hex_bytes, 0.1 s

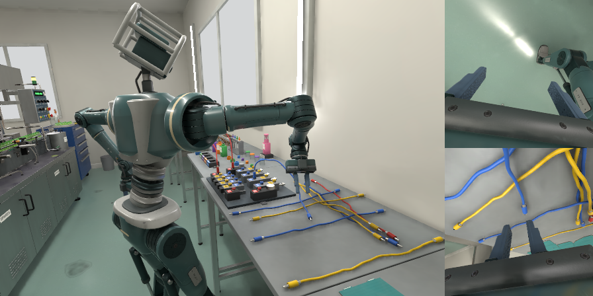R 292 390 880, -6 84 -53, 100 1 -8, 27. L -515 541 1188, 1 100 -1, 73 -2 -68, 110. Base. Camera 1332, -1 22 97, 100 6 0

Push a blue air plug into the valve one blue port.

7FB80E81B800800800C07800800800800800800000800800800
